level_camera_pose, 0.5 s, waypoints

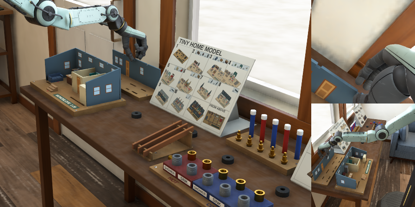R -84 608 2205, 10 99 7, 81 -12 58, 18, tips 19 37 149, 31 74 150, 8 75 150, -13 49 79. Base. Camera 721, 1 36 93, 100 -2 0
R479652801510599507581488558018t500500500i500500500m500500500r500500500 B500500500

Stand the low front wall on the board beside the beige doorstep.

R479658801510599507581488558018t499501500r500500499
